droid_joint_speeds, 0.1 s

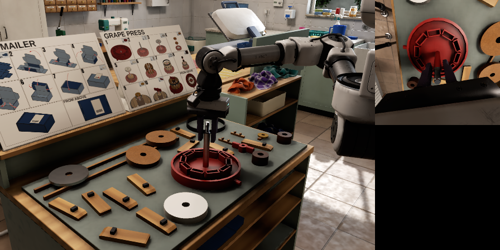R joints 64 106 -85 122 -74 86 125, 642 -11 1010, 0 0 -100, 92 39 0, 27. Torso joints 668. Base. Camera 94 712 1412, 61 -70 -37, -75 -66 2

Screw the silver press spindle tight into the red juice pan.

[-0.02, -0.17, 0.10, 0.01, -0.09, 0.18, -2.02, 0.75, -0.001, 0.000, 0.000, 0.00]
